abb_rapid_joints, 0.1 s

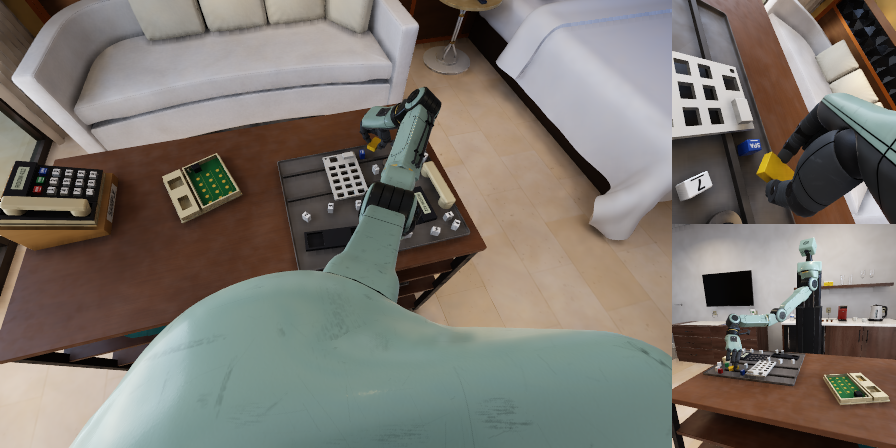R joints 41 50 45 36 -75 -81, 723 -395 859, 15 -15 -98, 83 55 4, 13, tips 19 34 148, 21 78 150, 9 53 77, -13 51 68. Torso joints 605. Base. Head -20 60. Camera 92 -23 1567, 46 -17 -87, -35 -94 0
MoveAbsJ [40.6,50.5,44.6,35.8,-74.6,-81.5], vmax, fine, tool0;
g_MoveTo 12.5;
Set_thumb [19.5,34.1,148.3];
Set_index [21.1,78.1,149.6];
Set_middle [8.5,53.4,76.6];
Set_ring [-13.4,50.7,68.0];
Set_torso [604.6];
Set_base [0.0,0.0,0.0];
Set_head [-20.2,60.4];

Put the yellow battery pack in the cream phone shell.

MoveAbsJ [38.7,48.6,53.7,34.9,-81.5,-77.6], vmax, fine, tool0;
g_MoveTo 0.0;
Set_thumb [20.5,46.6,145.2];
Set_index [22.0,65.6,146.7];
Set_middle [8.6,54.3,76.2];
Set_ring [-13.4,51.5,67.7];
